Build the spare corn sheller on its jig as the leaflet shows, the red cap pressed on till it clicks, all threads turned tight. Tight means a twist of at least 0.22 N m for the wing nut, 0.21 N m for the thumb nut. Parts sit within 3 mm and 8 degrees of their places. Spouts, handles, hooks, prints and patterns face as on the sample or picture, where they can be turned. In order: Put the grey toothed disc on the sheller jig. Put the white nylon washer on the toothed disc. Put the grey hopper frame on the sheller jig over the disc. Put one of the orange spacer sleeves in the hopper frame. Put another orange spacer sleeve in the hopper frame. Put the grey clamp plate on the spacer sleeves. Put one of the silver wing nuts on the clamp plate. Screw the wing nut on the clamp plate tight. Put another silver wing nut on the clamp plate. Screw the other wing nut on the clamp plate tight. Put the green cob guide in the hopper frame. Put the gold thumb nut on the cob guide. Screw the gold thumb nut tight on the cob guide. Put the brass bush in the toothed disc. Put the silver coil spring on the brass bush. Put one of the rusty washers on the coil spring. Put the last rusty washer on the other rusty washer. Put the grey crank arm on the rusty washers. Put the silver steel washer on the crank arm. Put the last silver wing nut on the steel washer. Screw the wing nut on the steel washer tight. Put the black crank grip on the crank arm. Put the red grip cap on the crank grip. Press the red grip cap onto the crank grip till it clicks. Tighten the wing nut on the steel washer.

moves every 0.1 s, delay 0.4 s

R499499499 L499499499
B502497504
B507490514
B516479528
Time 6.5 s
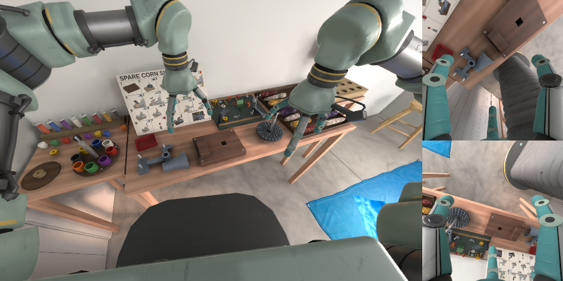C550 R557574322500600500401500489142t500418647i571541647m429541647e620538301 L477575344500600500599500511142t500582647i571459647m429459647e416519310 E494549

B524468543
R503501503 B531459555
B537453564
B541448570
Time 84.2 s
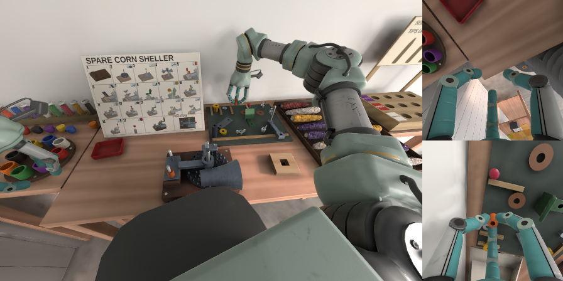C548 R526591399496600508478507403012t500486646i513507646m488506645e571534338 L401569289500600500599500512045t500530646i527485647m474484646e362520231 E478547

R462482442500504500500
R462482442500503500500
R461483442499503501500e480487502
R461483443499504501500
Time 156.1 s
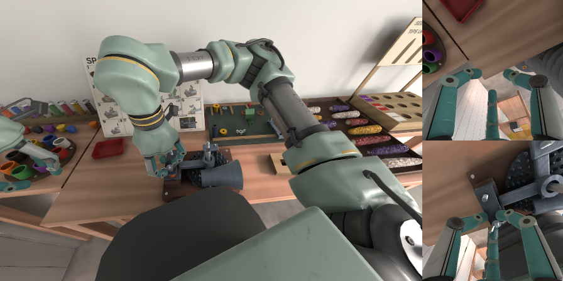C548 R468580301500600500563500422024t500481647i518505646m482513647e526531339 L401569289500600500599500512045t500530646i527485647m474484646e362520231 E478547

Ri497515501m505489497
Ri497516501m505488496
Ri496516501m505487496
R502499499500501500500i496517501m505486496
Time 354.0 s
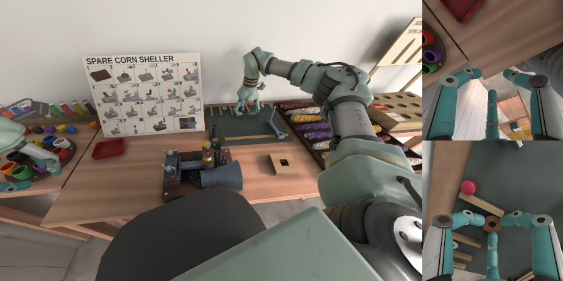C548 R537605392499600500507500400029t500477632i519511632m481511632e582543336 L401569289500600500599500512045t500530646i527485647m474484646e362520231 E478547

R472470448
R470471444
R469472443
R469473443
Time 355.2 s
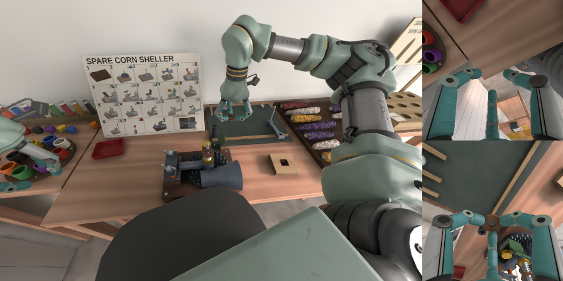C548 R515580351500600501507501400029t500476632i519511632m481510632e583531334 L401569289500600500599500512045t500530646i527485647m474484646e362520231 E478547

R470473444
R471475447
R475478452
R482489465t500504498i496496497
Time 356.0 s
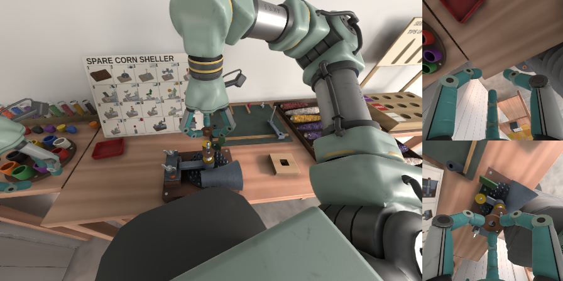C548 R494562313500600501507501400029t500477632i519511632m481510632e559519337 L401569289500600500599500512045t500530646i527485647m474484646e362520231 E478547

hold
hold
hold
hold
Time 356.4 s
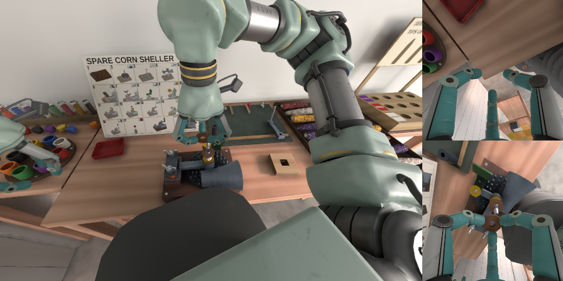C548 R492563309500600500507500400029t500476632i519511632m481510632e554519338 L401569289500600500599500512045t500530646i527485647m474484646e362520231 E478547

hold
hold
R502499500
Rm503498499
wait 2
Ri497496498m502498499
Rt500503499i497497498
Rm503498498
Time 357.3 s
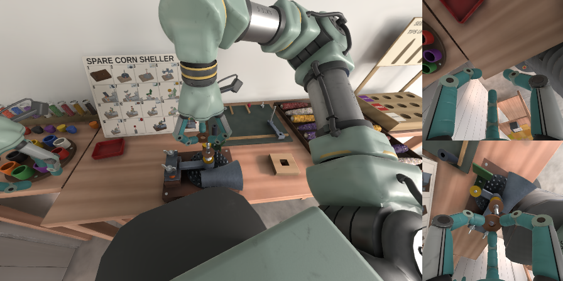C548 R492563309500600500507500400029t500476632i519511632m481510632e554520338 L401569289500600500599500512045t500530646i527485647m474484646e362520231 E478547

hold
hold
hold
hold
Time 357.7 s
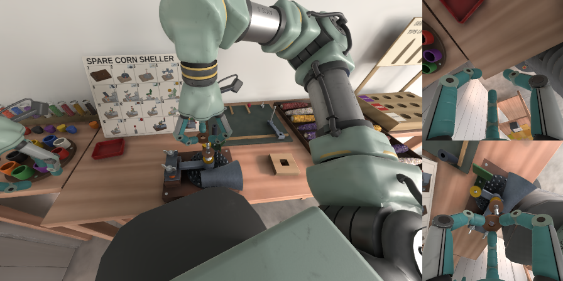C548 R492563309500600500507500400029t500477632i520510632m481510633e554520338 L401569289500600500599500512045t500530646i527485647m474484646e362520231 E478547

R506503498498500501500t500503498i496498497m504498497
R510507496496500503500
R511512496
R508516497i495499498
R504520499499500501500
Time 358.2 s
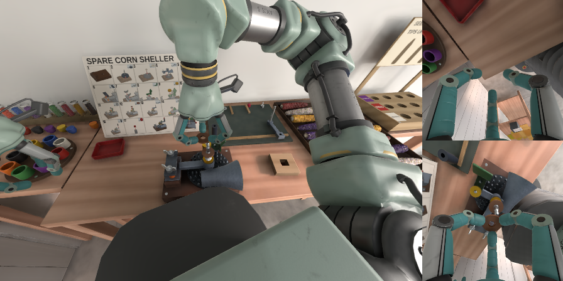C548 R492563309500600500507500400029t500477633i520509632m481510633e554520338 L401569289500600500599500512045t500530646i527485647m474484646e362520231 E478547

R501523499
R501523499
R501520499
R501514499
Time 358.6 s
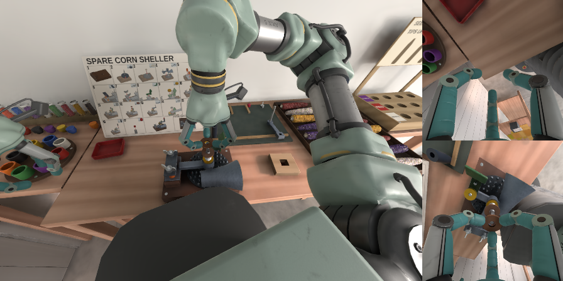C548 R495567308497600496507497400029t500477632i520510632m480510633e558524339 L401569289500600500599500512045t500530646i527485647m474484646e362520231 E478547

hold
hold
hold
hold
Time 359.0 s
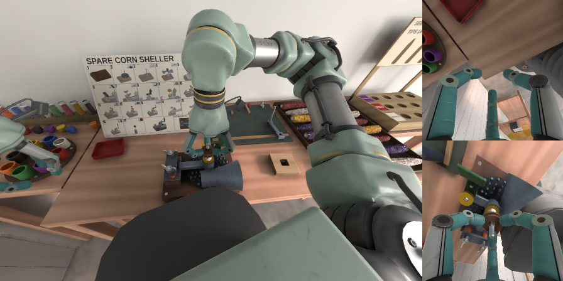C548 R495575308497600496507496400029t500477632i520511632m481510632e558530341 L401569289500600500599500512045t500530646i527485647m474484646e362520231 E478547

Rt500502499i497497498m503498498
Rt500501500i499499500m501499500
Rt500499500i501500500m499500500
Rt500498500i502501500m498501500
Rt500496500i503502500m497502500
Rt500495501i504503500m496503500
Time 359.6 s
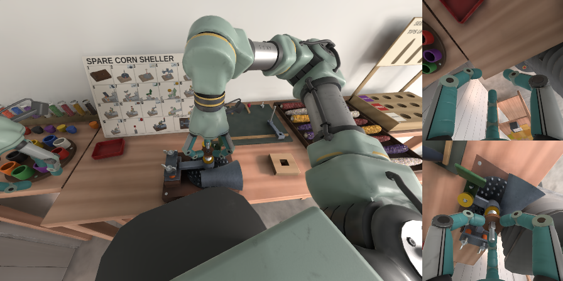C548 R495576308497600496507496400029t500477632i519511632m481510632e558531341 L401569289500600500599500512045t500530646i527485647m474484646e362520231 E478547

Rm496503500
Ri503502500
hold
hold
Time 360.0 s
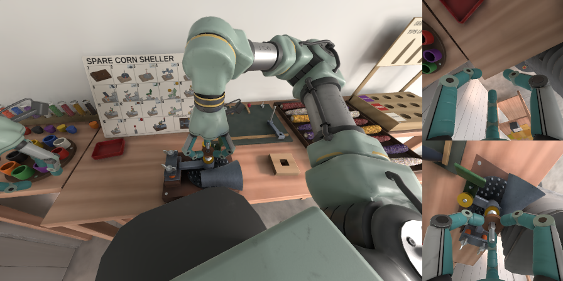C548 R495576308497600496507496400033t500475632i521512632m479511632e558531341 L401569289500600500599500512045t500530646i527485647m474484646e362520231 E478547

R501498499
R501494499
R501489499
R501485499
R501485499
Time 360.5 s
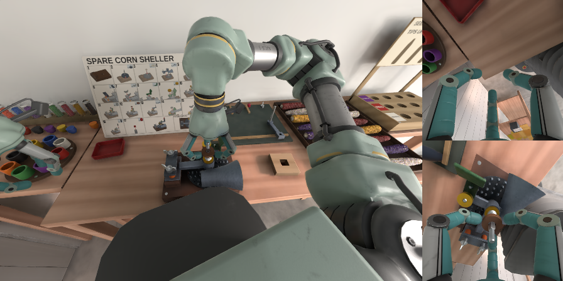C548 R495576308497600496507496400042t500471632i525515632m475514632e558531341 L401569289500600500599500512045t500530646i527485647m474484646e362520231 E478547

R501489499
hold
hold
hold
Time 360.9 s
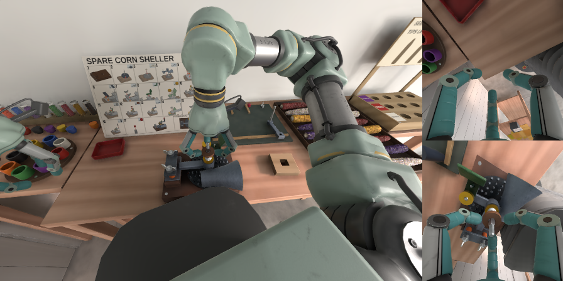C548 R495573308497600496507496400042t500471632i525515632m475514632e558529341 L401569289500600500599500512045t500530646i527485647m474484646e362520231 E478547

hold
Rt500495505i504502505m495503505
Rt500482512i518510513m482511513
Rt500463515i534519515m466520515
Rt500456508i538522508m461522508
Rt500468501
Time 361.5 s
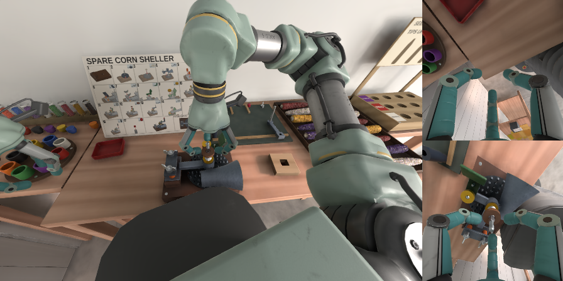C548 R495571308497600496507496400043t500471633i525515632m475514633e558528340 L401569289500600500599500512045t500530646i527485647m474484646e362520231 E478547

Rt500484498i514508498m486508498
hold
hold
R504500508500503500500t500504500i497498500m503499500
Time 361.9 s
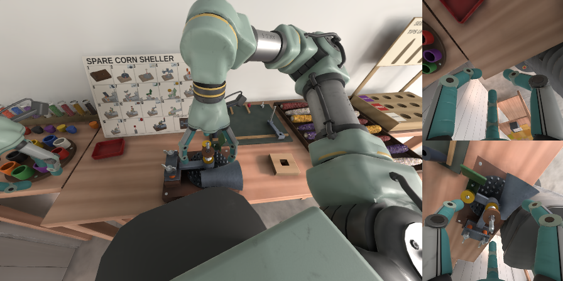C548 R495571308497600496507496400129t500428648i562536648m437536648e558528340 L401569289500600500599500512045t500530646i527485647m474484646e362520231 E478547

R508502519500506499500t500513500i489494500m511494500
R513504533499510499500i490494500
R517506544499512499500t500509499i491495499m509495499
R520507552499514499500t500506500i490494500m509495500
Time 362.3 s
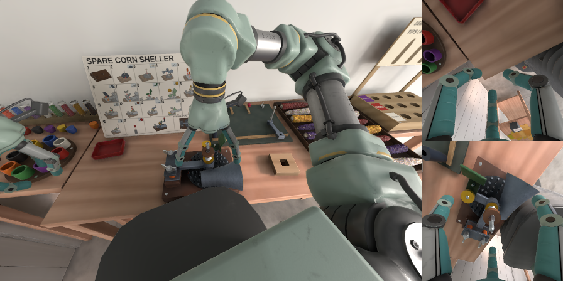C548 R495571308497600496507496400142t500418647i571541646m429541647e558528340 L401569289500600500599500512045t500530646i527485647m474484646e362520231 E478547

R523508557499516498500t500505500i490494500m510494500
R527509556499517498500t500505500i489494500m510494500
R531509554500518498500t500506500i490494500m510494500
R537510549500519498500t500507500i490494500m510494500
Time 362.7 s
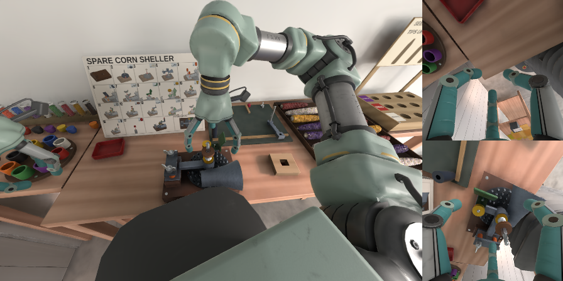C548 R499573319497600495496495400119t500433647i558533647m442534647e565529339 L401569289500600500599500512045t500530646i527485647m474484646e362520231 E478547

R542510544500520497500t500508500i490494500m510494500
R548510538499520497500t500509500i490494500m510494500
R552510533499521497500t500509500i496498500m509495500
R556510525500520498500t500509500i496498500m505497500
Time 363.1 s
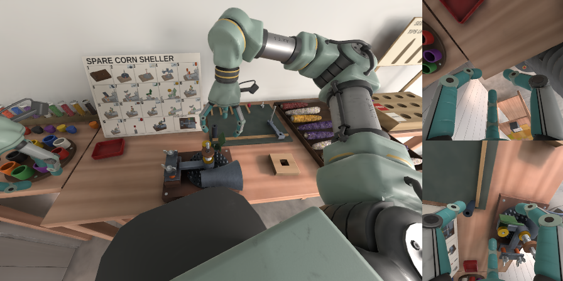C548 R508576338499600494476493403095t500440647i545526647m454527647e576531337 L401569289500600500599500512045t500530646i527485647m474484646e362520231 E478547

R559510518500520497500t500511500i497498500m503498500
R561510509500519497500t500502499i495497499m505497499
R562509503500518497500t500509498i485491496m514492496
R563509497500517498500t500502500i498499500m502499500
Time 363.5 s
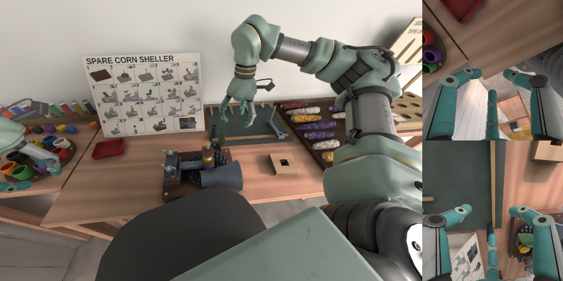C548 R523580351500600492454493411072t500451647i536521647m465520647e587534332 L401569289500600500599500512045t500530646i527485647m474484646e362520231 E478547

R563508493499517498500t500511499i491495498m508495498
R559508491499516497500t500501501i507504502m493504502
R551508492499514497500
R536510494500509498500
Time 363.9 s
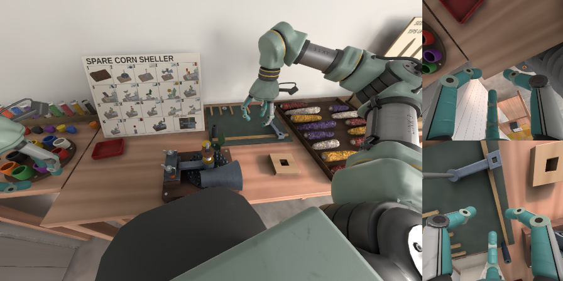C548 R544584355501600492435495424051t500460646i526515645m474515645e600537325 L401569289500600500599500512045t500530646i527485647m474484646e362520231 E478547

R521512496500505499500
R509509498
hold
R500500499
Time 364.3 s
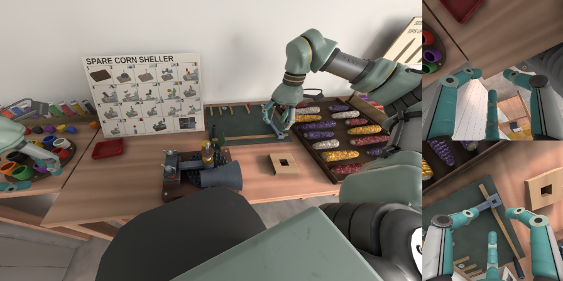C548 R563587353502600491423496437056t500463647i531518647m469518647e613541314 L401569289500600500599500512045t500530646i527485647m474484646e362520231 E478547

hold
hold
hold
hold
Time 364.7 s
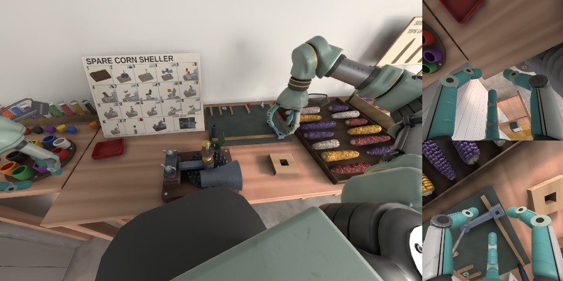C548 R567590353502600491421496439059t500462647i533519647m468518647e616543310 L401569289500600500599500512045t500530646i527485647m474484646e362520231 E478547

hold
hold
R499498499
hold
R499498498
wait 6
R500505499500501503500
R500511499500501505500
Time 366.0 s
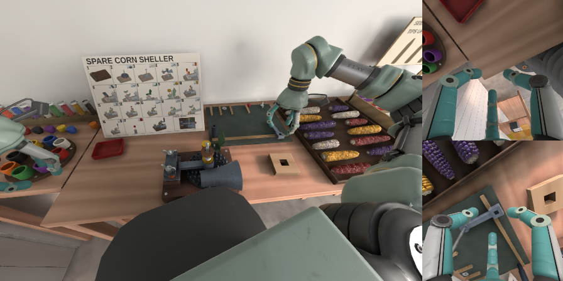C548 R567590352502600491421496439059t500462647i533519647m468518647e616543311 L401569289500600500599500512045t500530646i527485647m474484646e362520231 E478547

R500516499500501506500
R500516499
R500516499
R499514498
R499509499
hold
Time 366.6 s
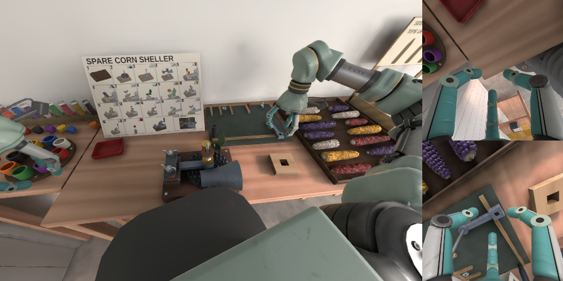C548 R567592352499600491421493439059t500462647i533519647m468518647e618545309 L401569289500600500599500512045t500530646i527485647m474484646e362520231 E478547

hold
hold
Rt500504500i496498500m504498500
Rt500505500m505497500
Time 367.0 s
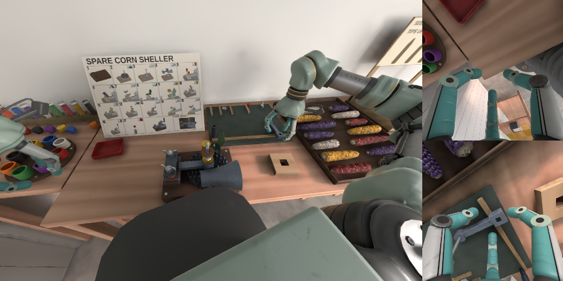C548 R566598352496599491421491440059t500462647i533519647m468518647e618547308 L401569289500600500599500512045t500530646i527485647m474484646e362520231 E478547

Rt500505500i495497500m505497500
Rt500505500i495497500m505497500
Rt500505500i495497500m505497500
Rt500505500i500500499m505497500
Rt500505500i501501500m505497500
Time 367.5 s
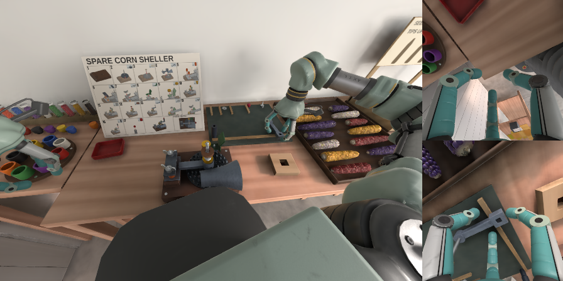C548 R566599352496599491421491440053t500466647i530517647m470517647e618547308 L401569289500600500599500512045t500530646i527485647m474484646e362520231 E478547

Rt500505500m505497500
Rt500505500m505497500
Rt500505500m505497500
Rt500505500m505497500
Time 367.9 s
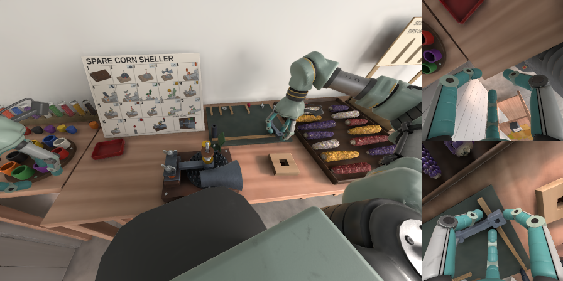C548 R566599352496599491421491440042t500471647i526515647m476514647e618547308 L401569289500600500599500512045t500530646i527485647m474484646e362520231 E478547

Rt500505500m506497500
Rt500505500m506497499
Rt500500499m507497499
Rt500504498i493496498m509496496
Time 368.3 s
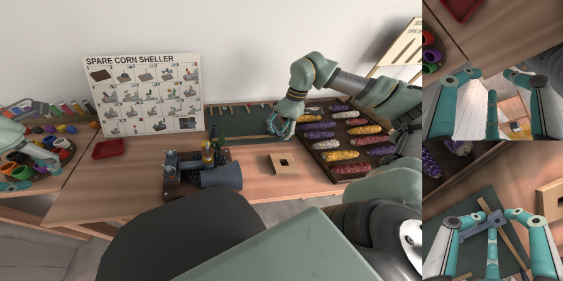C548 R566599352496599491421491440035t500477647i527516647m481511647e618547308 L401569289500600500599500512045t500530646i527485647m474484646e362520231 E478547

Rt500513493i482489492m520490488
Rt500522489i473484486m529486480
Ri475485487m527486481
Rt500515492i481488491m522489486
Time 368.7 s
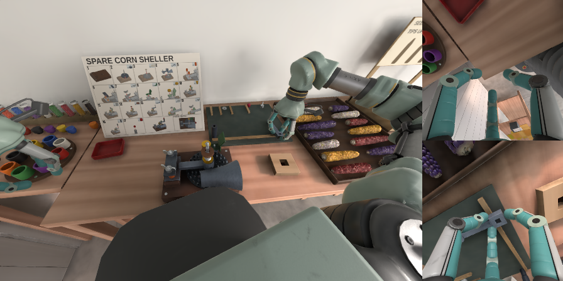C548 R566599353496600491421491440029t500483647i527516647m484508648e618547308 L401569289500600500599500512045t500530646i527485647m474484646e362520231 E478547

Rt500514493
hold
hold
R500498499
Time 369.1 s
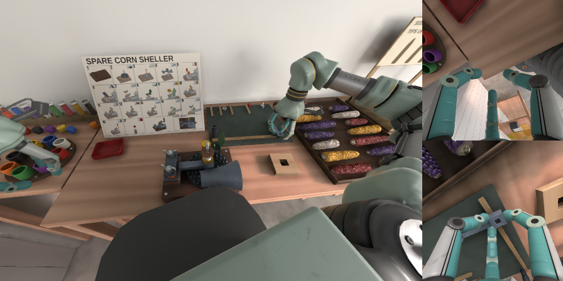C548 R566599352496599491421491440024t500484646i524515646m486507647e618547308 L401569289500600500599500512045t500530646i527485647m474484646e362520231 E478547

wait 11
R499489498500498500500
R497480497500495501500
R491473494501483501500
R484474490502470502500
R477476486503456503500t500516492i480486491m522487485
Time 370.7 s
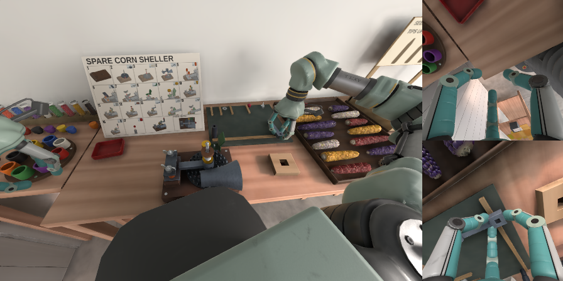C548 R566599352496599491421491440024t500484646i525515646m486507647e618547308 L401569289500600500599500512045t500530646i527485647m474484646e362520231 E478547

R473479483503448504500t500518490i477485488m525486482e490487510
R470480482503444504500t500520488i475483486m527484479e489486511
R470481481503442504500t500521487i474483485m528484478e487485512
R470482481503442504500t500521488m528484479e487486512
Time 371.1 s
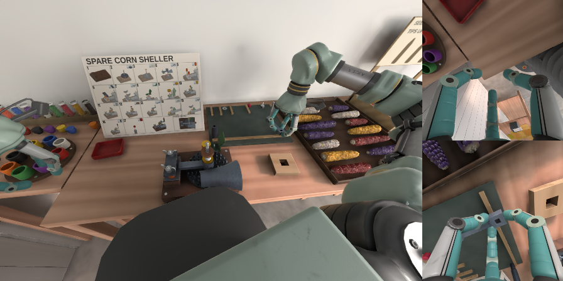C548 R565593351496599491427491432024t500484646i525515646m486507647e617545309 L401569289500600500599500512045t500530646i527485647m474484646e362520231 E478547

R470482481502442504500e485485513
R470482482502442504500e485485513
R470482482502442504500e482484514
R471482482502442504500e483485513
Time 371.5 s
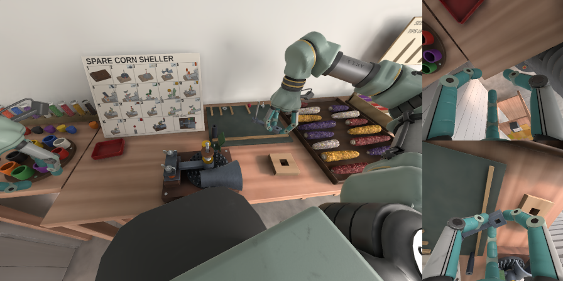C548 R555586346498600492487492401024t500484646i524514645m486506646e614540312 L401569289500600500599500512045t500530646i527485647m474484646e362520231 E478547

R471482482502442504500e481483513
R471482481502442503500e479481513
R470481481502442503500
R470482481502442503500
